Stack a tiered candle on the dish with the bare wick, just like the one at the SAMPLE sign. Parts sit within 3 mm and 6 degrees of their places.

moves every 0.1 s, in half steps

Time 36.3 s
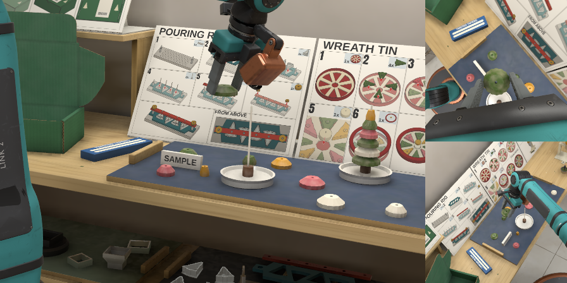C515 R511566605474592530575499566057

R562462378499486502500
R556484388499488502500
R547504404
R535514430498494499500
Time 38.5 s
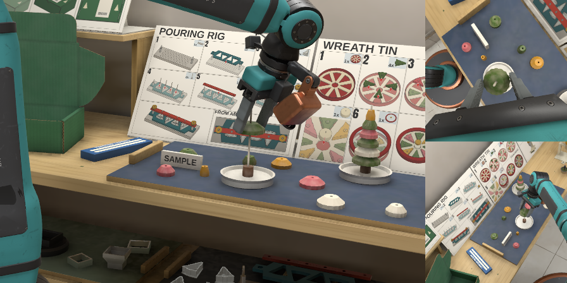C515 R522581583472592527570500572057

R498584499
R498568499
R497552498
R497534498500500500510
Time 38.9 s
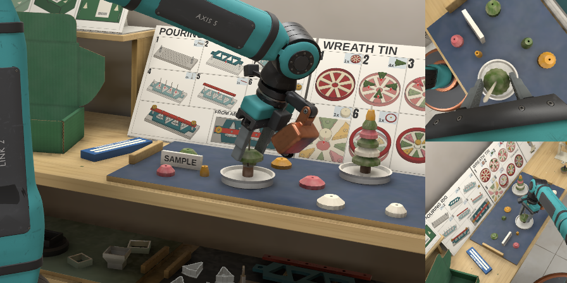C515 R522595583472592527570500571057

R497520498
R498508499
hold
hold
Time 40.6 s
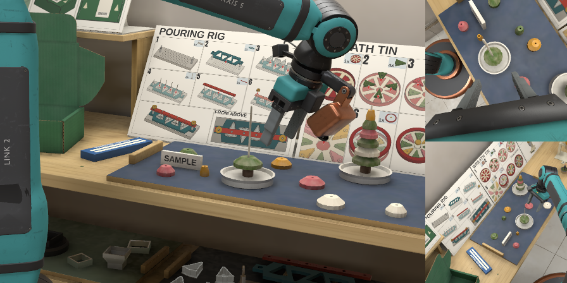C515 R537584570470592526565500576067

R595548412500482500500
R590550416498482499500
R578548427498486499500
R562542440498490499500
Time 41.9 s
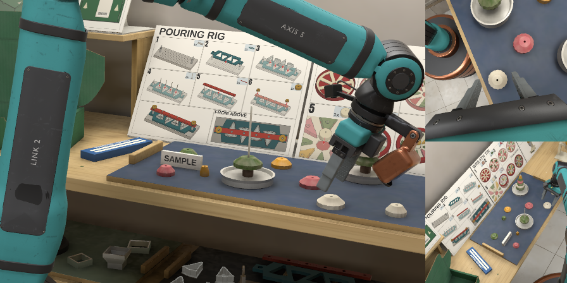C515 R558598552467592522555500583067

R498540499
R498540499
R497532498
R497524498
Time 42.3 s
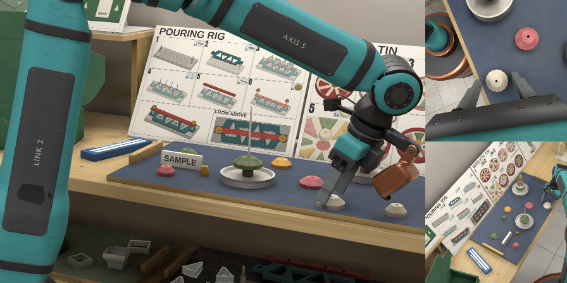C515 R558604552467592522555500583067

hold
hold
hold
R498498499501500498478
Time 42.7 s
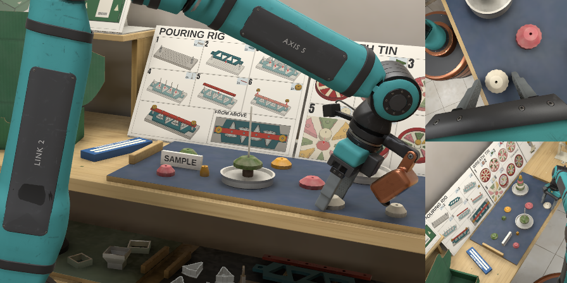C515 R558606552467592522555500583067

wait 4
R498498499500500500494
hold
hold
R497476501
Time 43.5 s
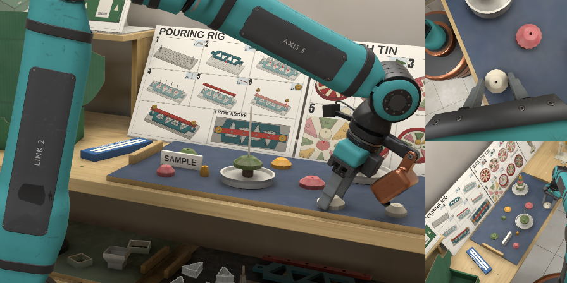C515 R558606552468592522555500583050

R496452502500498500500
R486422510
R475400519500496500500
R456388533500492500500
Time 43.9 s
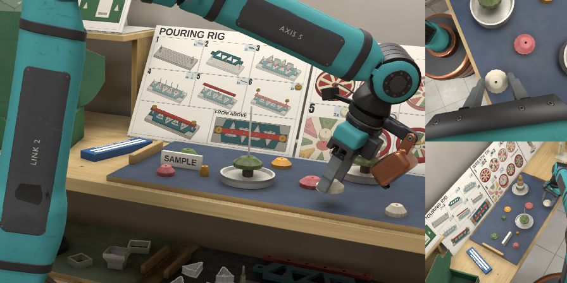C515 R558599552467592521555500584050

R444382544500488500500
R432384555500486500500
R424386562500484500500
R417394570502484501500
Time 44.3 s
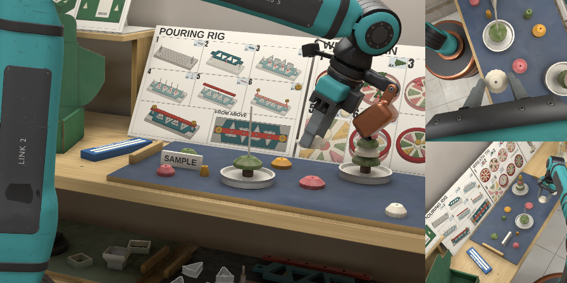C515 R547578561467592518548500587050

R412404574502484501500
R407420577502486501500
R406438579501486503500
R411466575
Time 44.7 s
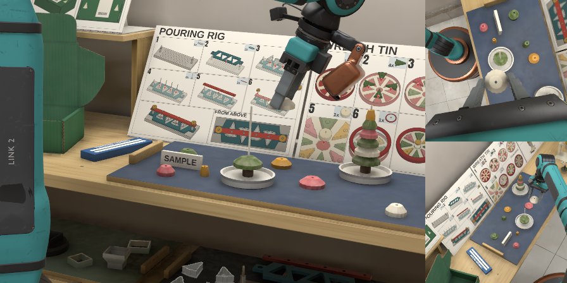C515 R533565573465592516541500591050

R423492564502492501500
R442510548
R462516532
R479514517
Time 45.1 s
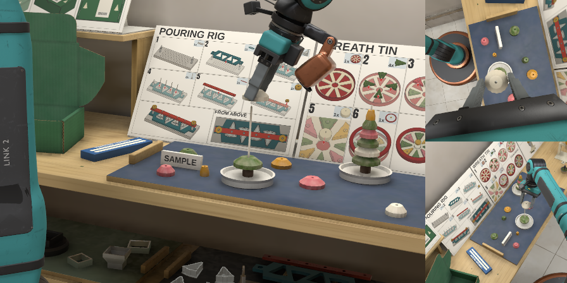C515 R523565582464592515538500593050

hold
hold
hold
hold
R497502498
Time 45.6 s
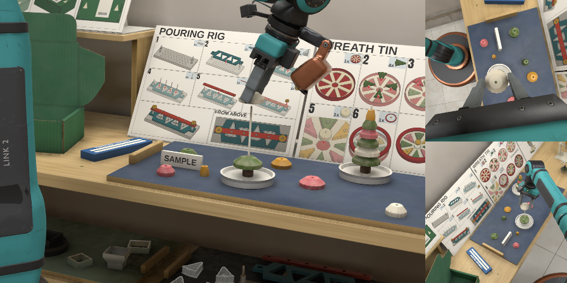C515 R522566583464592515538500593050

R498508496
R499512497
R498514499
R498516499
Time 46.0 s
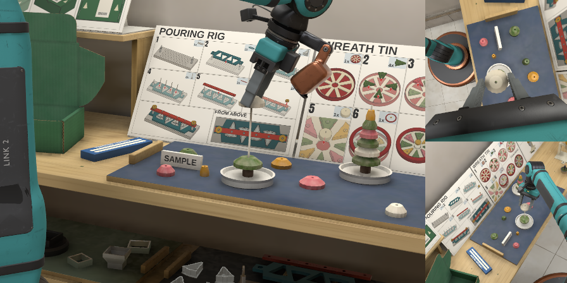C515 R522568583464592515538500593050

R497520498
R497528498
R498538499
R498556499
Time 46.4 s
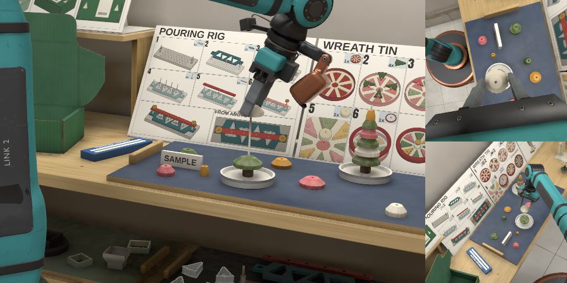C515 R522572583464592515538500593050

R498572499
R498580499
R498578499
R498568499
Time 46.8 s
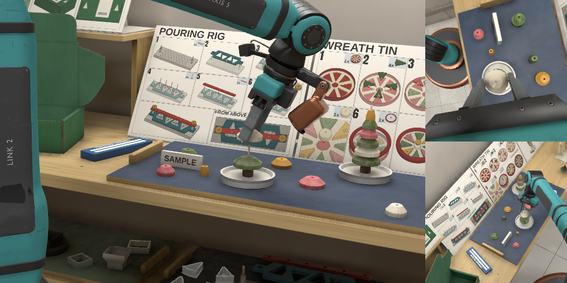C515 R522586583464592515538500593050

R498556499
R497542498
R498528499500500500510
R497516498
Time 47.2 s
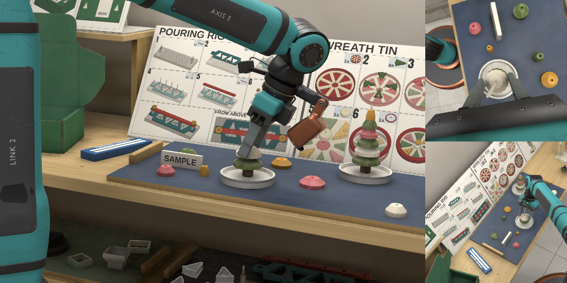C515 R522593583464592515538500593051

hold
hold
hold
hold
R497476501
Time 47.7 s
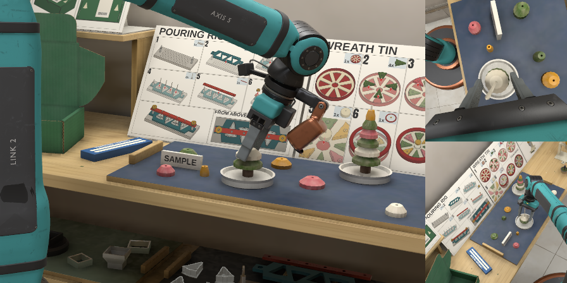C515 R522594583463592515538500593060

R497452501
R497420501
R496402499
R492400509
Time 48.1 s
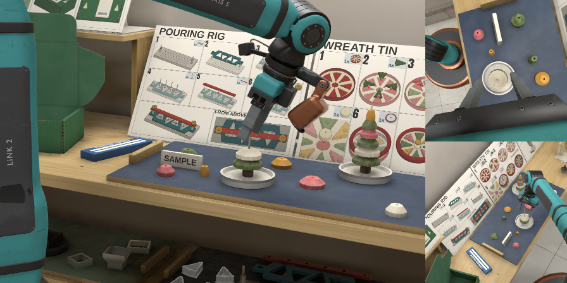C515 R522584583464592515538500593060

R481416521
R462448546
R443478570
R427510591500494500500
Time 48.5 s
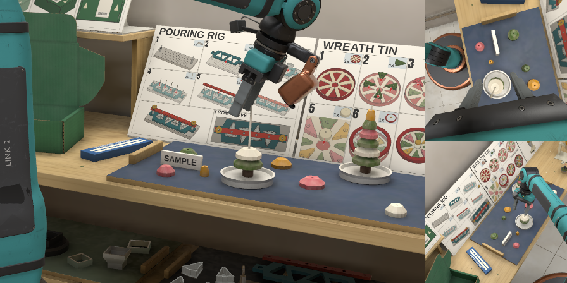C515 R516574591464592514537500593060

R420534601500488500500
R417554603500482500500
R419566602500476500500
R422570599502472501500
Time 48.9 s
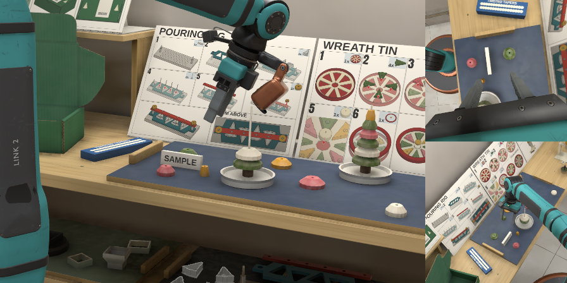C515 R504582607463592510528501596060

R425574594502472501500
R435570582502478501500
R445562567503484499500
R462548546503490499500
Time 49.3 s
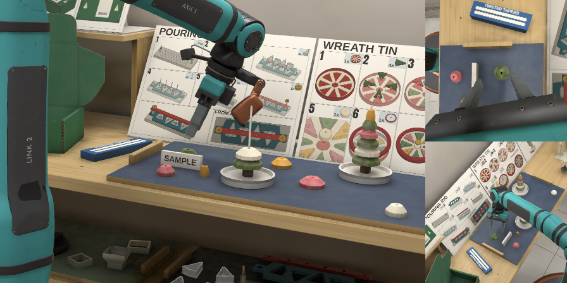C515 R495592619462592506516501599060

R474538528
R487522513
hold
R497502501500500500500
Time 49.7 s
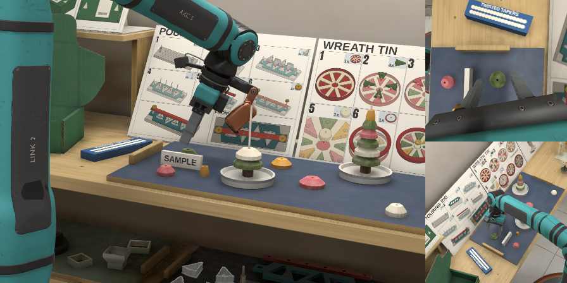C515 R492597623462592506514500599060

hold
hold
R498514499
R500528500
R500540500
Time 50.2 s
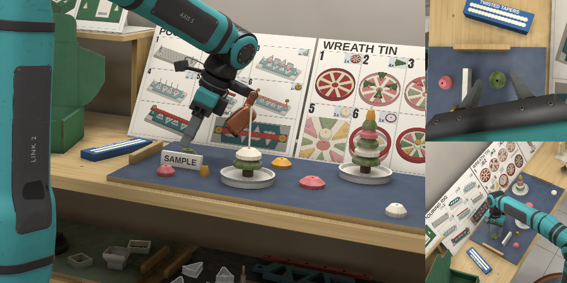C515 R492600623462592505514500599060

R500540500
R499532497
R499522497
R498514499
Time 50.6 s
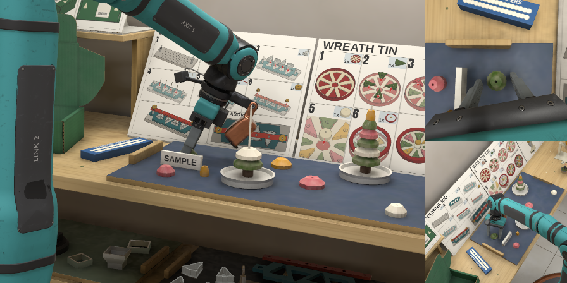C515 R492605623462592505514500599060

R498506499
hold
R498498499500500500478
hold
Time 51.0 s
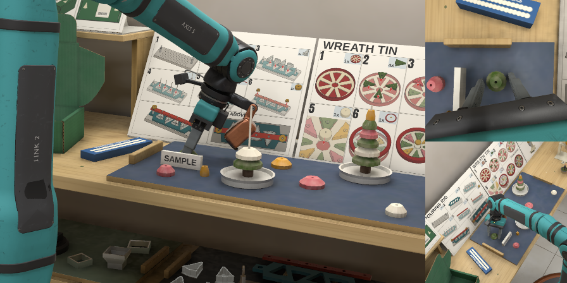C515 R492606623462592505514500599044

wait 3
R498498499500500500494
hold
hold
R498476499
R501452496
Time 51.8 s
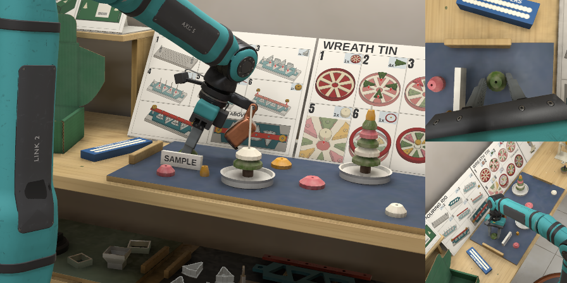C515 R492605623461592505514500599043

R508420484
R517400471500496500500
R531386453500494500500
R544382438500490500500
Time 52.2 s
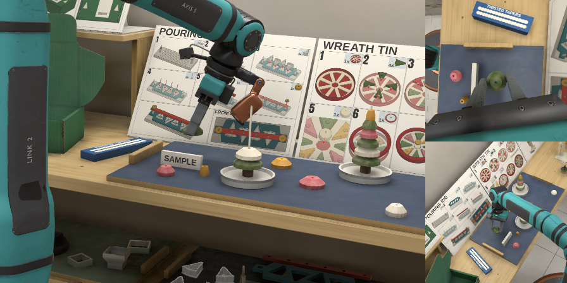C515 R494592620461592505513500599043

R555384426500490500500
R560388418500488500500
R565396411500488500500
R569406404500488500500
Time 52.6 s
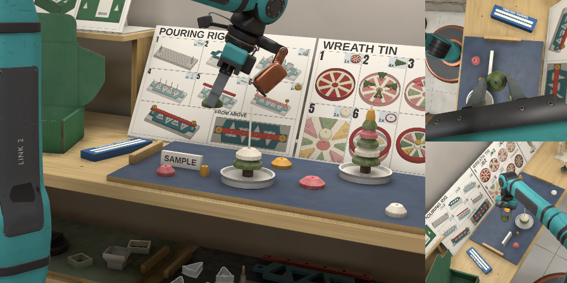C515 R504574607461592503507499600043

R572422396497488501500
R576440394497488501500
R571468401497490501500
R562492414
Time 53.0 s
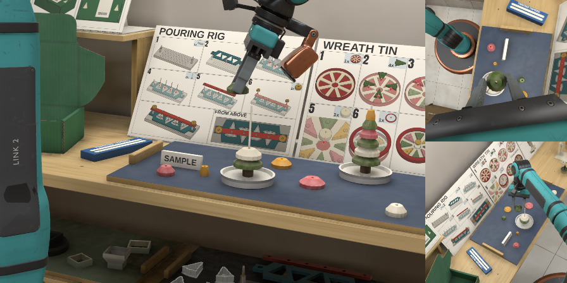C515 R517563590461592501501500600043

R545510436
R529518457
hold
R505508489
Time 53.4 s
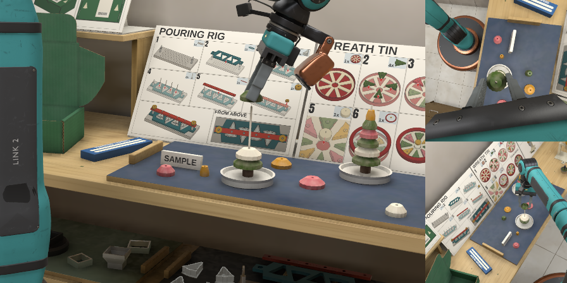C515 R522565583460592500500500600043

hold
hold
hold
R497502498
R497508498501498498500
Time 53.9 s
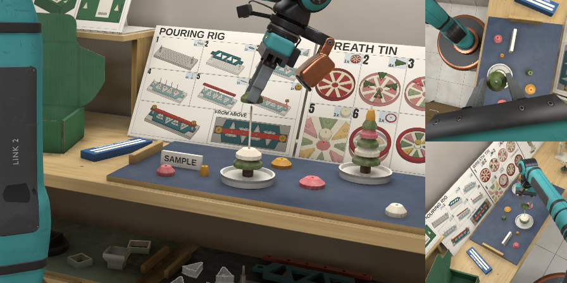C515 R522566583461592500500500600043

R497512498
R498514499
R498516499500500500500
R498522499
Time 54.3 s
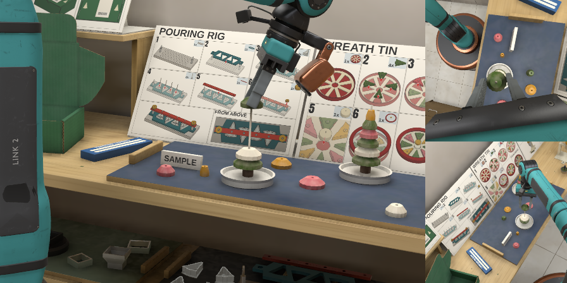C515 R522569582461592500499500600043

R497532498
R498544499
R498560499
R498574499
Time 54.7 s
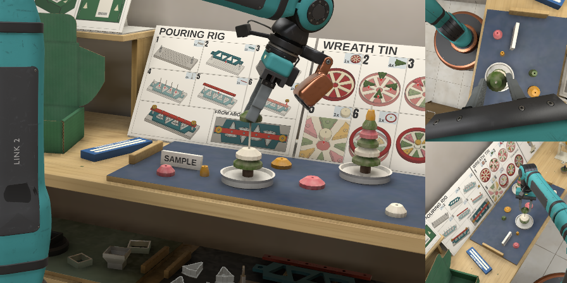C515 R522575582461592500499500600043

R497574501
R496566499
R497550498
R497536498501500498510
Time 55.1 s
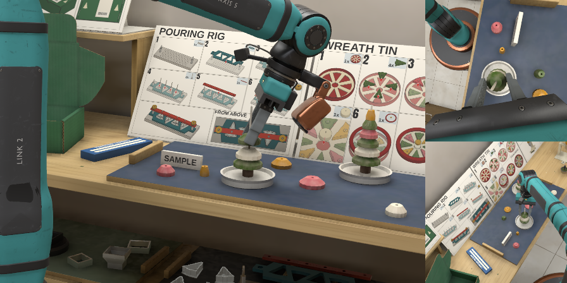C515 R522587583461592499499500600043

hold
R498508499
R498500499500500500500
hold
hold
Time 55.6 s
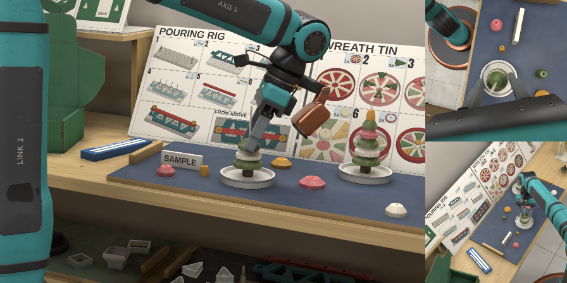C515 R522589582461592500499500600053

R498478499
R498456499
R498428499
R496412499
